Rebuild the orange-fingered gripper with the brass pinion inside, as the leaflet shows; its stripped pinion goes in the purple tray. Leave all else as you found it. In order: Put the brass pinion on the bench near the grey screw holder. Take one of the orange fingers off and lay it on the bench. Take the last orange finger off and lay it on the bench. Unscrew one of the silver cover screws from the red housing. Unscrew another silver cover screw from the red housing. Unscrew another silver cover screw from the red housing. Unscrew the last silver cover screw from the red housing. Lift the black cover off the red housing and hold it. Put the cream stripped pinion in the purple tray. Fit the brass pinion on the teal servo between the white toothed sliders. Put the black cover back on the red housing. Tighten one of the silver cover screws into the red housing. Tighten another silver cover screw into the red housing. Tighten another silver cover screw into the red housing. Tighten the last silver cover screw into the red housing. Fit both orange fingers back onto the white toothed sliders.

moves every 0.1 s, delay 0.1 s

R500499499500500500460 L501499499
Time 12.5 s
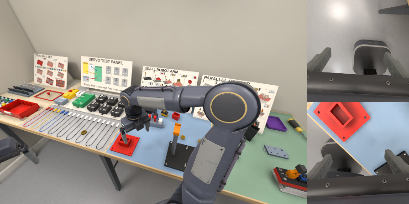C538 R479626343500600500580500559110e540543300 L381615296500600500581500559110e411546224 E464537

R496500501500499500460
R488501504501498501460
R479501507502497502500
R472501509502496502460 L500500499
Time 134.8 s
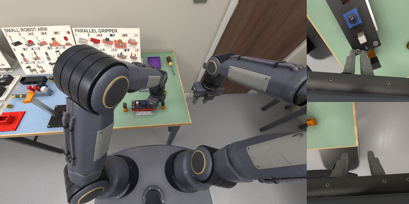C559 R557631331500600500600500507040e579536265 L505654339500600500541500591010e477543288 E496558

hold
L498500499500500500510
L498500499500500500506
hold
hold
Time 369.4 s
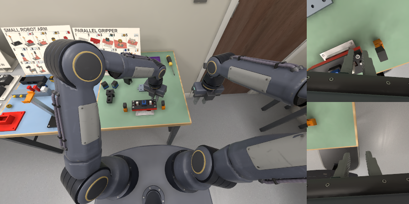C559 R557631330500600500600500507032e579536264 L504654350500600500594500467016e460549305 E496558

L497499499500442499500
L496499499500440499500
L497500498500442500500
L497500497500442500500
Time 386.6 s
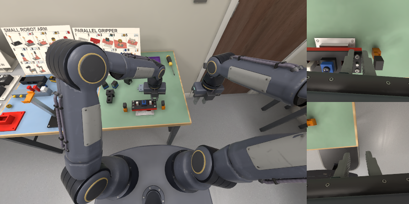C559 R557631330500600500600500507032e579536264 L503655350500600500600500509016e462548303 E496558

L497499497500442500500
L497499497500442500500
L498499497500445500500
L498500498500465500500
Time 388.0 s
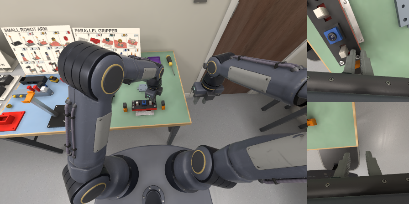C559 R557631330500600500600500507032e579536264 L502655349500600500540500591009e473546296 E496558

L500499500501524500500
L501499501500546500500
L502499501500557500500
L502499500500559499500
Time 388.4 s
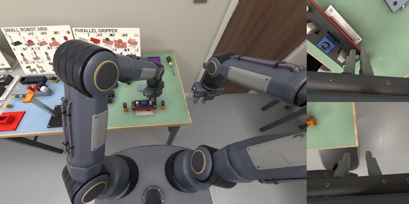C559 R557631330500600500600500507032e579536264 L502655350499600500576500565009e470546298 E496558

L502499500500559499500
L503499499500557500500
L503499498500559500500
L502499498500558500500
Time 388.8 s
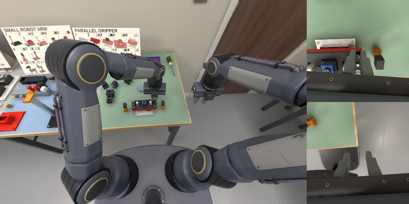C558 R557627334500600500600500508032e579532267 L503651353500600501599500484009e462544306 E496558

L502499497500558500500
L502499497500554500500
L501499498500536500500
hold
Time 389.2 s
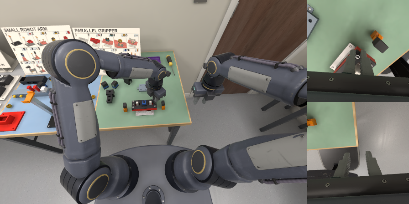C559 R557631330500600500600500507032e579536264 L504655349500600500557500418009e456550307 E496558

L500499499500502500500
hold
L500499499500500500510
L500499499500500500507
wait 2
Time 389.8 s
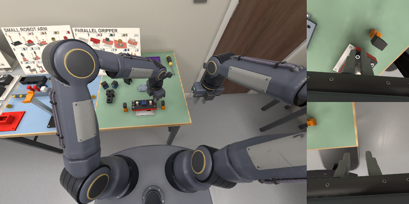C559 R557631330500600500600500507032e579536264 L505655349500600500553500415015e455551308 E496558

L499498499500497500500
L498489500500484500500
L497480500500471500500
L493479500500465500500
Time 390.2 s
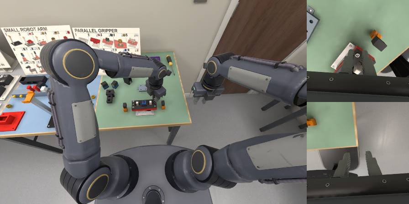C558 R557627334500600500600500508032e579532267 L504648353500600500566500425017e455546310 E496558

L487485499500465500500
L476492498500465500500
L467497496500462500500
L458499496500456500500
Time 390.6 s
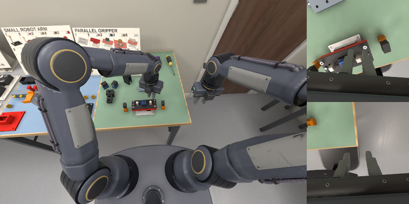C559 R557631330500600500600500507032e579536264 L497646349500600500595500468017e454545301 E496558

L453499496500451500500
L455499496500453500500
L461500496500457500500
L471504497500459500500
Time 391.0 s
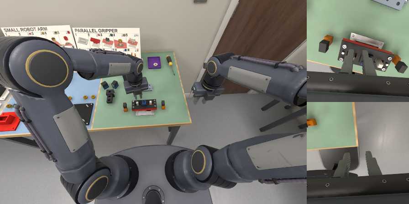C559 R557631330500600500600500507032e579536264 L479646348500600500594500535017e449541294 E496558

L480509498500459500500
L489515497500458500500
L495517497500459500500
L499512498500473500500
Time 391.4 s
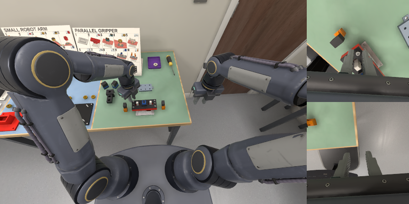C559 R557631330500600500600500507032e579536264 L471651347500600500557500582017e450540292 E496558

L500505499500488500500
L499500499500497500500
hold
hold
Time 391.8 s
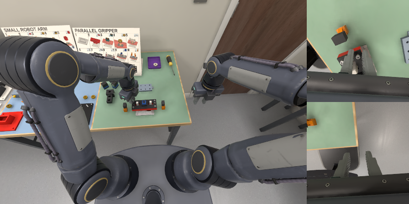C559 R557631330500600500600500507032e579536264 L471653347500600500540500592017e453541293 E496558

hold
L500500500500500500490
hold
hold
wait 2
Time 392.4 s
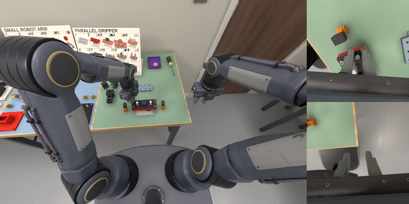C559 R557631330500600500600500507032e579536264 L471654347500600500540500591017e453541294 E496558

hold
L500499499501513500500
L501499500501536500500
L502500501500552500500
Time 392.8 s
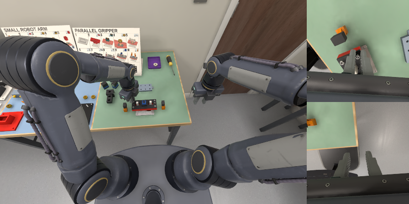C559 R557631330500600500600500507032e579536264 L471654347500600500547500588009e453541294 E496558

L502500500500558500500
L503500500500559500500
L503500499500559500500
L503500498500558500500
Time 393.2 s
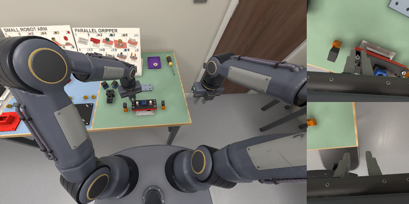C559 R557631330500600500600500507032e579536264 L472654348500600501596500526009e446542296 E496558

L502500498500559500500
L502500497499559500500
L501500496500559500500
L501499497500546500500
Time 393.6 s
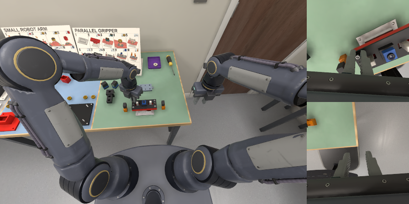C559 R557631330500600500600500507032e579536264 L474654348500600500583500444009e439544299 E496558

L500499498500523501500
hold
L499499499500500500500
hold
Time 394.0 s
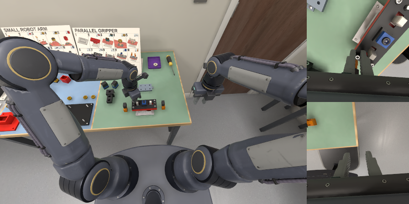C559 R557631330500600500600500507032e579536264 L474654347500600500553500415009e436546300 E496558

hold
L499499499500500500507
hold
hold
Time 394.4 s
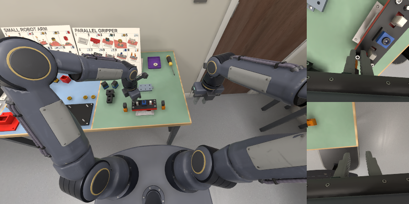C559 R557631330500600500600500507032e579536264 L474654347500600500553500415009e436546300 E496558

hold
hold
hold
L499500499500487500500
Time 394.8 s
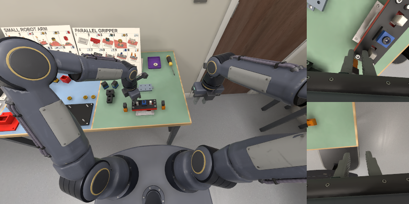C559 R557631330500600500600500507032e579536264 L474654347500600500553500415016e436546300 E496558

L498500500500464500500
L498499501500447500500
L498499501500442500500
L497499500500442500500
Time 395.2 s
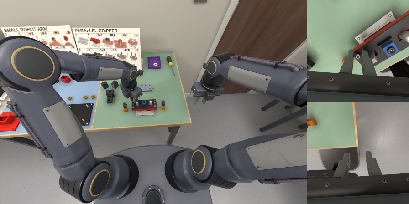C559 R557631330500600500600500507032e579536264 L474654348500600500585500447016e439544298 E496558

L497500499500441500500
L497500499500442500500
L497500498500441500500
L497499498500441500500
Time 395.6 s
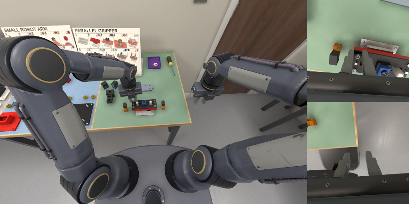C559 R557631330500600500600500507032e579536264 L472654348500600500596500529016e446542296 E496558

L497499497500441500500
L498499497500455500500
L499499498501478500500
hold
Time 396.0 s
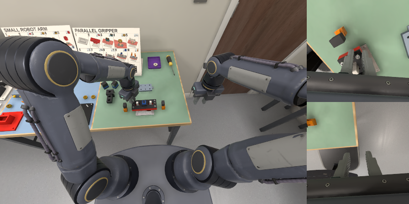C559 R557631330500600500600500507032e579536264 L471654347500600500545500589016e453541294 E496558

hold
L500500499500501500490
hold
hold
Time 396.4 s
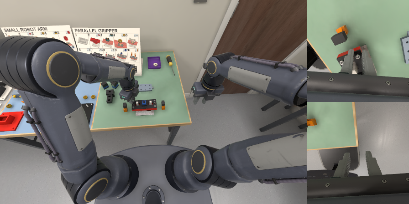C559 R557631330500600500600500507032e579536264 L471654347500600500540500591016e453541293 E496558

hold
hold
hold
L500499499500504500500
L500499500500524500500
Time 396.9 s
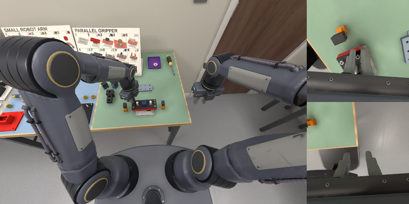C559 R557631330500600500600500507032e579536264 L471654347500600500541500591009e453541293 E496558

L501499501500545500500
L502499501500556500500
L502499501500559500500
L502499500500558500500
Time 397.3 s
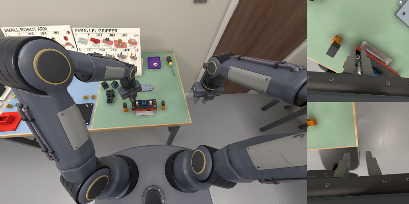C559 R557631330500600500600500507032e579536264 L472654348500600501589500546009e449542295 E496558

L502499499500558500500
L502499498500558500500
L502499498500558500500
L502499497500558500500
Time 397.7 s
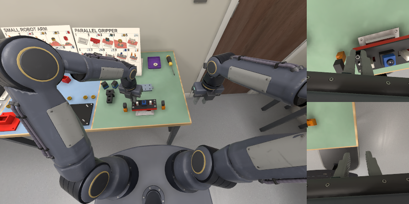C559 R557631330500600500600500507032e579536264 L473654348500600501593500463009e441544298 E496558

L501499497500555500500
L500499498500534500500
hold
L499499499500502501500
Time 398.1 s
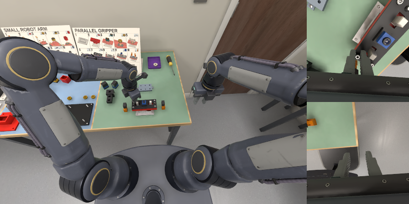C559 R557631330500600500600500507032e579536264 L474654347501600500553500415009e436546299 E496558

hold
hold
L499499499500499500507
hold
hold
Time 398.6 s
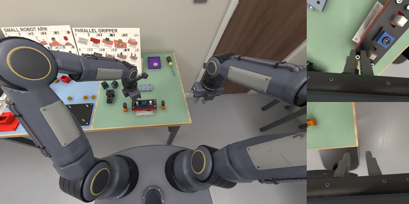C559 R557631330500600500600500507032e579536264 L474654347500600500553500415009e436546300 E496558

hold
hold
hold
L500500499500496500500
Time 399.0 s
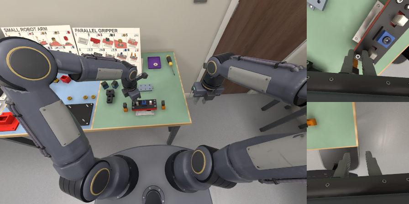C559 R557631330500600500600500507032e579536264 L474654347500600500553500415016e436546300 E496558

L499500500500476500500
L498499501500454500500
L498499501500443500500
L498499500500443500500
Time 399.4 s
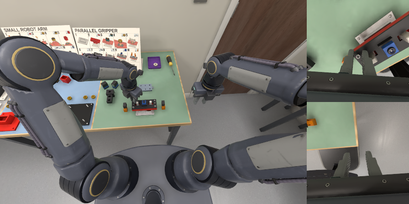C559 R557631330500600500600500507032e579536264 L474654348500600500584500446016e439545299 E496558

L497500500500441500500
L496499499500441500500
L497499498500441500500
L497499498500442500500
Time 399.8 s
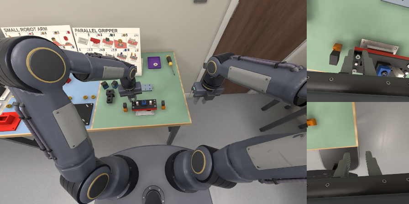C559 R557631330500600500600500507032e579536264 L472654348500600500595500530016e445543297 E496558

L497500498500442500500
L498500497501446500500
L499499497501466500500
L499499498500487500500
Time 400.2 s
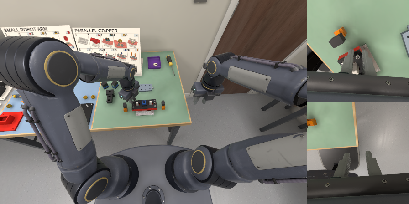C559 R557631330500600500600500507032e579536264 L471654347500600500545500589016e452541294 E496558

hold
hold
L500499500500500500490
hold
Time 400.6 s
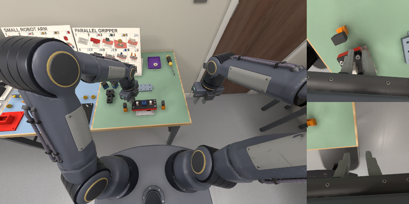C559 R557631330500600500600500507032e579536264 L471654347500600500540500591016e453541293 E496558

hold
hold
L500500499501505500500
L501500500501524500500
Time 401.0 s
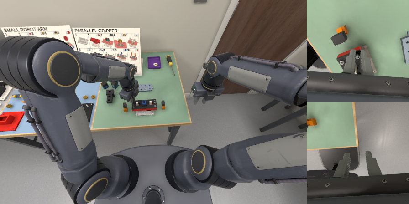C559 R557631330500600500600500507032e579536264 L471654347500600500541500591010e453541294 E496558

L501500501500546500500
L502500501500557500500
L502500500500558500500
L503500500500557500500
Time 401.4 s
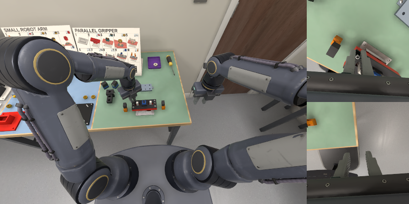C559 R557631330500600500600500507032e579536264 L472654348500600501589500546010e448542295 E496558

L503500499500557500500
L502500498500558500500
L502500498500559500500
L502500497500560500500
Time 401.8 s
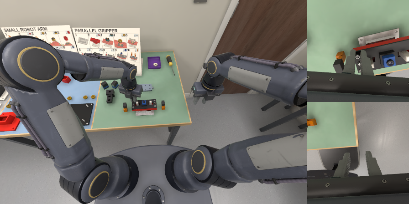C559 R557631330500600500600500507032e579536264 L474654348500600501593500464010e442544298 E496558

L501500497500555500500
L500500498500535500500
hold
L499500499
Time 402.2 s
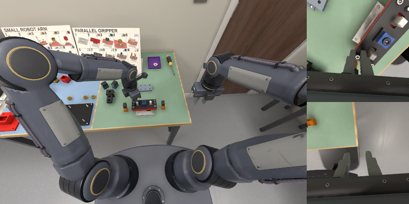C559 R557631330500600500600500507032e579536264 L474654347501600500553500415010e436546300 E496558

hold
L499500499500500501510
L499500499500500501506
hold
hold
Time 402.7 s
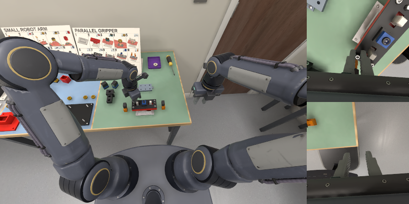C559 R557631330500600500600500507032e579536264 L474654347500600500553500415010e436546300 E496558

L499499499500496500500
L499499500500476499500
L499499501500454499500
L498499501500444500500
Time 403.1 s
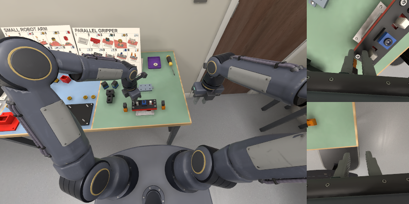C559 R557631330500600500600500507032e579536264 L474654347500600500565500424016e437545299 E496558

L497499501500442500500
L497499500500442500500
L497500499500442500500
L497500498500442500500
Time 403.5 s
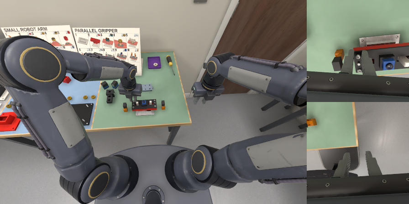C559 R557631330500600500600500507032e579536264 L473654348500600500600500499016e443543297 E496558

L497499498500441500500
L497499497500442500500e513497495
L498499497500447500500
L499499498500466500500
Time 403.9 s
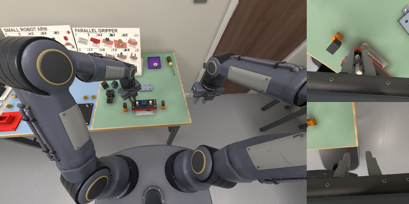C559 R557631330500600500600500507032e579536264 L472654348500600500566500575016e450541295 E496558

L500499499500488500500
hold
L499500499
L499500499500500500491
hold
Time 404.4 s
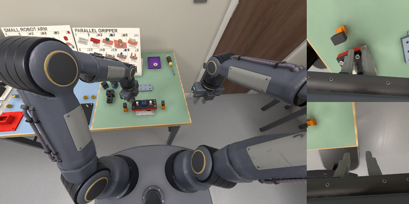C559 R557631330500600500600500507032e579536264 L471654347500600500540500591016e452541294 E496558

hold
hold
hold
hold
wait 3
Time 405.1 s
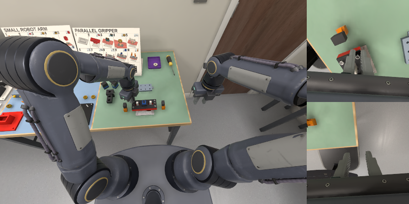C559 R557631330500600500600500507032e579536264 L471654347500600500540500591009e452541294 E496558

hold
L500499499501504500500
L501499500501524500500
L501500501500546500500
L502500501500557500500
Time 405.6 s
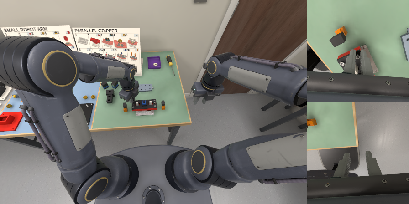C559 R557631330500600500600500507032e579536264 L471654347500600501553500585009e451541294 E496558

L502500500500558500500
L502500499500558500500
L502500499500558500500
L502500498500558500500
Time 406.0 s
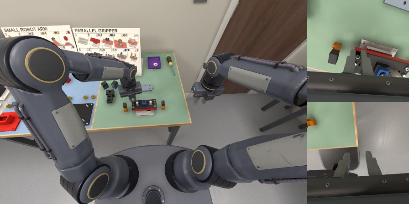C559 R557631330500600500600500507032e579536264 L473654348500600501599500516009e444543297 E496558

L502500498499559500500
L502500497499559500500
L501500497500554500500
L500500497500534500500
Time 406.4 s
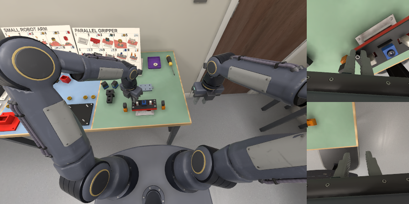C559 R557631330500600500600500507032e579536264 L474654348500600500576500435009e437545299 E496558

L499499498500514500500
hold
hold
L499499499500499500507
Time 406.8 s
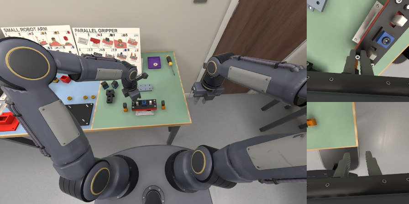C558 R557627334500600500600500508032e579532267 L474650350500600500553500415009e435542303 E496558

hold
hold
hold
L500500500500495500500
